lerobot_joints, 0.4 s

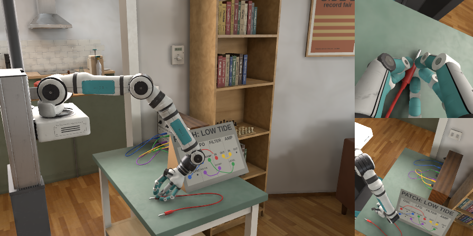R joints 25 82 67 -5 75 -75, 429 -197 24, -67 23 -70, 51 83 -22, 20, tips 0 -15 147, 15 -5 146, 9 13 147, -11 19 146, -20 -8 146. Torso joints 795. Base. Camera -113 -1311 735, 48 83 -27, 86 -50 -1
{"j1.pos": 25.4, "j2.pos": 82.3, "j3.pos": 67.1, "j4.pos": -4.7, "j5.pos": 75.5, "j6.pos": -75.3, "grip.pos": 13, "thumb_x.pos": 0.0, "thumb_y.pos": -15.4, "thumb_z.pos": 146.9, "index_x.pos": 15.3, "index_y.pos": -5.0, "index_z.pos": 146.5, "middle_x.pos": 9.2, "middle_y.pos": 12.9, "middle_z.pos": 146.7, "ring_x.pos": -11.4, "ring_y.pos": 19.3, "ring_z.pos": 145.6, "little_x.pos": -20.4, "little_y.pos": -8.5, "little_z.pos": 145.7, "t1.pos": 795.5, "forward.pos": 0.0, "left.pos": 0.0, "turn_left.pos": 0.0}

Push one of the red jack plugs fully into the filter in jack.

{"j1.pos": 25.3, "j2.pos": 83.0, "j3.pos": 66.6, "j4.pos": -4.8, "j5.pos": 75.6, "j6.pos": -75.3, "grip.pos": 10, "thumb_x.pos": 0.0, "thumb_y.pos": -16.5, "thumb_z.pos": 146.8, "index_x.pos": 15.4, "index_y.pos": -5.2, "index_z.pos": 147.0, "middle_x.pos": 9.7, "middle_y.pos": 12.7, "middle_z.pos": 146.7, "ring_x.pos": -9.5, "ring_y.pos": 12.3, "ring_z.pos": 146.7, "little_x.pos": -14.8, "little_y.pos": -4.7, "little_z.pos": 146.8, "t1.pos": 795.3, "forward.pos": -0.2, "left.pos": -0.1, "turn_left.pos": 0.0}
